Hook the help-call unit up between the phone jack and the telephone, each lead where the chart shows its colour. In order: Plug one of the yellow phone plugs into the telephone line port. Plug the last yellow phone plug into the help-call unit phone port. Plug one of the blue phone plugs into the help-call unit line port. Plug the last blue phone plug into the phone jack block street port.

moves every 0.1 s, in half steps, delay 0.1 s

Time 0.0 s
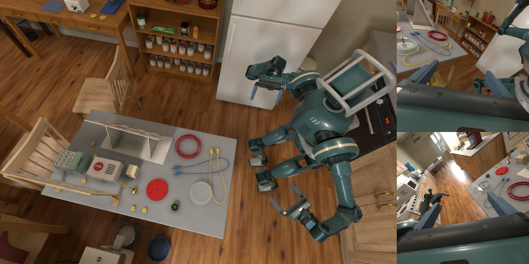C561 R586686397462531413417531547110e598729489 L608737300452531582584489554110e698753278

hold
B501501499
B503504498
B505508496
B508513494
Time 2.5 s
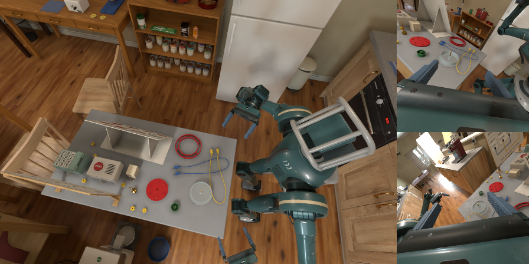C561 R545686353443531424431531565110e578729441 L544738253472531591594488533110e628753212

B510515492
B507511495
B504507497
hold
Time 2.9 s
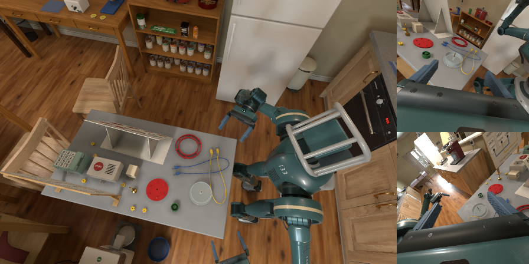C561 R541686349441531425432531566110e576729436 L537738250474531592594488531110e619753207

hold
hold
hold
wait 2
L496502502498500502500
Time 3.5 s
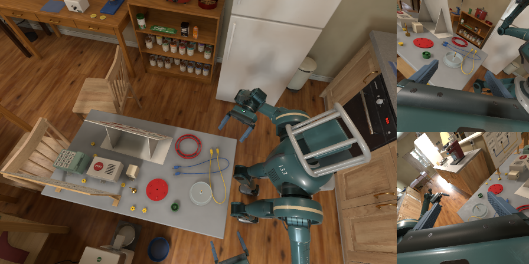C561 R541686350441531425432531567110e576729436 L537737250474531592595489531110e619753206

L490506503498498504500
L483510504495496505500
L477512505493496509500
L469516506489494511500
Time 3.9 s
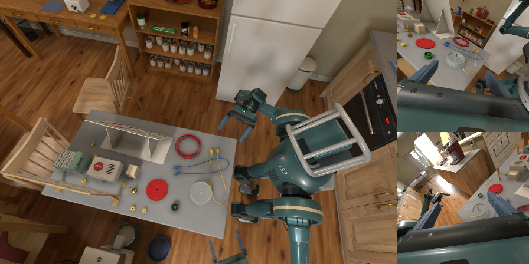C561 R541686349441531425432531567110e576729436 L535739251472532591594492532110e618753206

L461518507486492514500e483508504
L457520509486492518500e481512506
L450522510481490522500e479510506
L444522512479490524500e477508503
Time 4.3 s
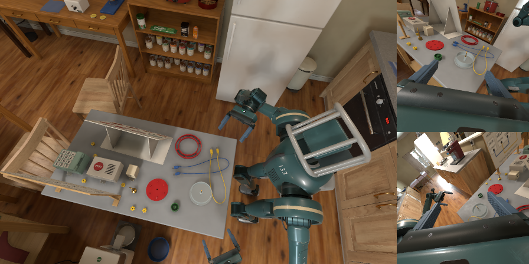C561 R541686349441531425432531567110e576729436 L527743252464537586593505537110e615754207

L440518511476490529500e473506505
L434518510472490533500e473506505
L432512512470492537500e469506504
L430506514467492542500e467506504
